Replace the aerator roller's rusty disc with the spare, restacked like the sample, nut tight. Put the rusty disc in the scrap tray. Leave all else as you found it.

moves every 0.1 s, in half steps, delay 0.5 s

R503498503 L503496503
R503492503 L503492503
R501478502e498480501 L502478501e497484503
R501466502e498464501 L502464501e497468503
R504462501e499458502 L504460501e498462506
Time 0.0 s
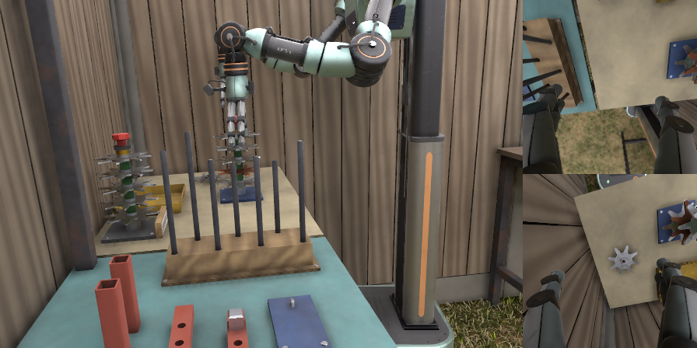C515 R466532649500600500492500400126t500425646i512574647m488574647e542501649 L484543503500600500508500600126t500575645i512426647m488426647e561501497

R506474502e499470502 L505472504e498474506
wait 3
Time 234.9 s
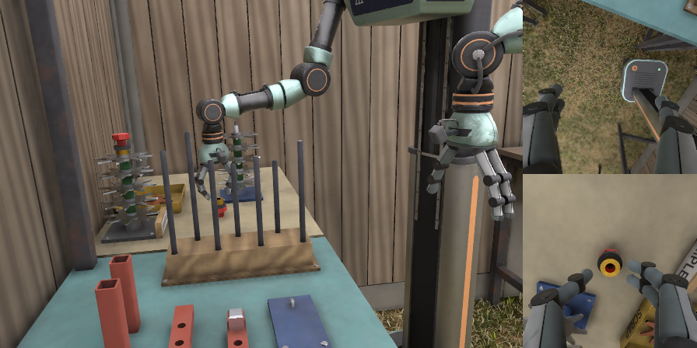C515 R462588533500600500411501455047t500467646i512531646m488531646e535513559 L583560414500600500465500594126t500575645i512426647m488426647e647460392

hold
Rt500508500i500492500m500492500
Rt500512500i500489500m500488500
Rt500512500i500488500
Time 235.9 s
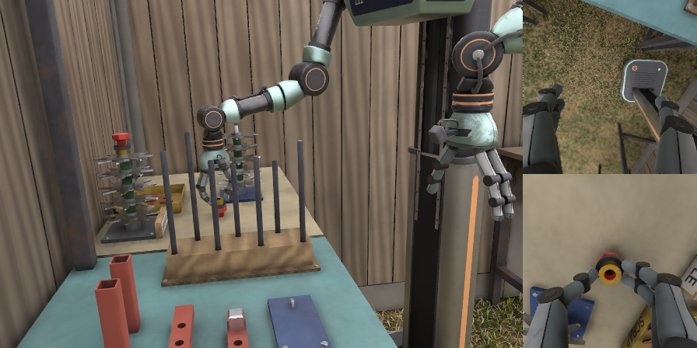C515 R462593533500600500411500455029t500477646i512523646m488522646e534512559 L583560414500600500465500594126t500575645i512426647m488426647e647460392

Rt500510497
R501490502
R502480503i500491497
R503466508498500501500
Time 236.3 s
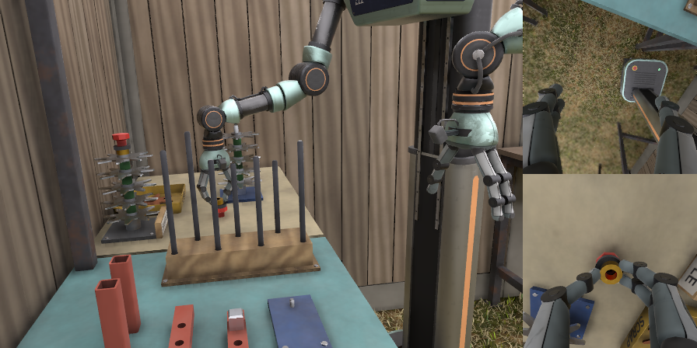C515 R462593533500600500411500455024t500479645i512521646m488520646e534512559 L583560414500600500465500594126t500575645i512426647m488426647e647460392

R507452512
R511436522498500501500
R513424528500500503500
R516414535498500504500
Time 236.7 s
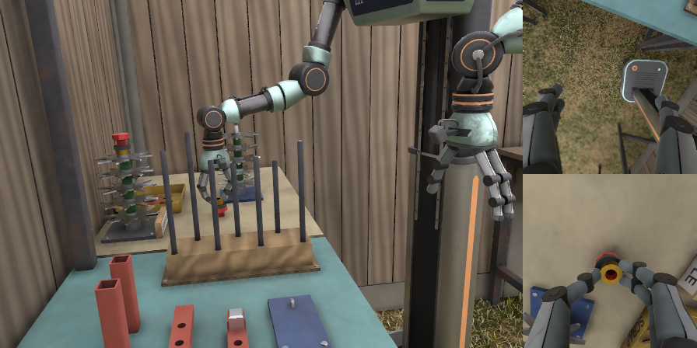C515 R462592533500600500411500455022t500480645i512520647m488519646e534512559 L583560414500600500465500594126t500575645i512426647m488426647e647460392

R518406539
R519406546498500501500
R519408550
R522412554498500501500
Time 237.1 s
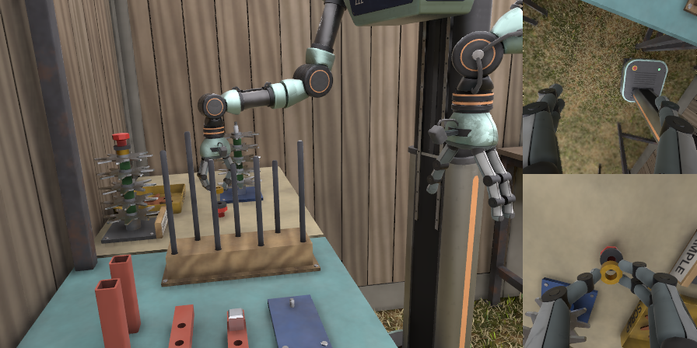C515 R463585534500600499411499455022t500480645i512520646m488519646e538514562 L583560414500600501465500594126t500575645i512426647m488426647e647460392

R522416558
R524420567502500499500
R523430572
R520442579502500496500
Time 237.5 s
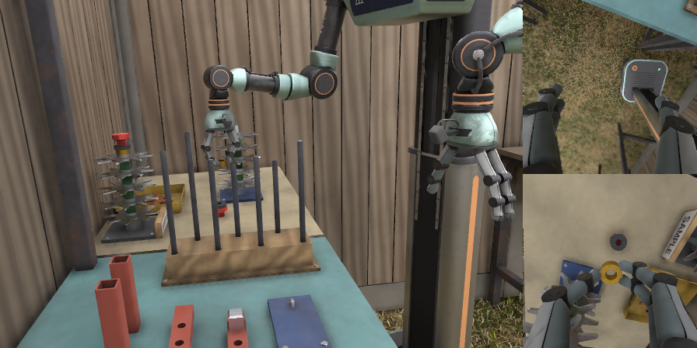C515 R467564543497600498411496455022t500480645i512520646m488519646e542515572 L583560414500600501465500594126t500575645i512426647m488426647e647460392

R518456583501500494500
R515474578501502494500
R512490568502500496500
R508502551500500497500
